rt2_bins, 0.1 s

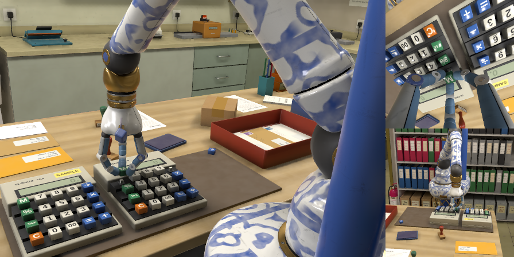R 485 182 91, 0 0 -100, 78 63 0, 18, tips 0 -18 146, 13 8 145, -15 10 146. Base. Camera -241 437 487, 80 -48 -36, -49 -87 6

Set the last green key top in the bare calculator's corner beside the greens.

0 128 128 127 128 128 128 249 128 128 128 128 128 128 128 127 128 128 128 128
